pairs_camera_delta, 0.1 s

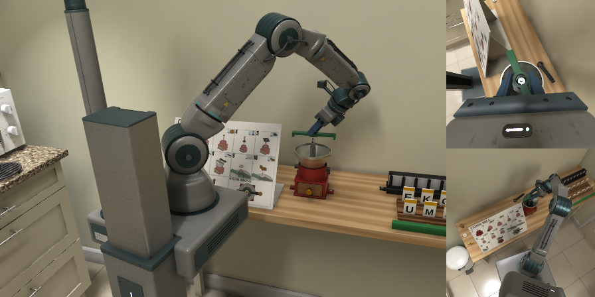R 317 -62 1337, -43 59 68, 62 -35 70, 35. Base. Camera 727, -6 -92 -39

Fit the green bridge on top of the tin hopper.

position x=+1 y=+7 z=+3 rotation rx=+0.5 ry=-0.1 rz=+0.1 grip=-10
